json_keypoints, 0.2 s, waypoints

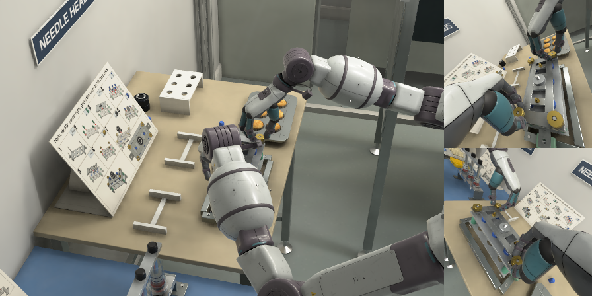R 706 -274 137, 0 0 -100, 79 61 0, 19, tips 21 38 153, 34 78 155, 9 77 154. L 748 -42 135, 1 2 -100, -73 68 1, 20, tips 23 -37 153, 34 -77 155, 9 -78 154. Base. Camera 118 1130 1349, 35 -68 -64, -90 -44 -3
{"right": {"points": [706.0, -273.5, 256.8, 690.5, -285.9, 136.8, 721.8, -261.7, 136.8], "thumb": [20.8, 37.7, 153.0], "index": [34.1, 78.0, 154.7], "middle": [8.9, 77.3, 154.3]}, "left": {"points": [746.3, -45.2, 254.6, 732.9, -28.6, 134.8, 762.1, -55.9, 134.5], "thumb": [23.3, -37.4, 153.2], "index": [33.7, -77.5, 155.1], "middle": [9.0, -78.1, 154.2]}, "base": [0.0, 0.0, 0.000]}

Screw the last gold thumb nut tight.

{"right": {"points": [705.5, -272.7, 258.3, 694.9, -276.7, 138.2, 718.6, -270.5, 138.4], "thumb": [22.6, 51.3, 149.5], "index": [32.9, 70.8, 152.7], "middle": [8.2, 70.4, 152.3]}, "left": {"points": [746.7, -43.0, 254.2, 742.3, -31.2, 134.3, 752.3, -53.4, 134.2], "thumb": [22.6, -51.4, 149.5], "index": [32.8, -68.9, 152.5], "middle": [9.0, -72.8, 152.3]}, "base": [0.1, -0.1, 0.000]}
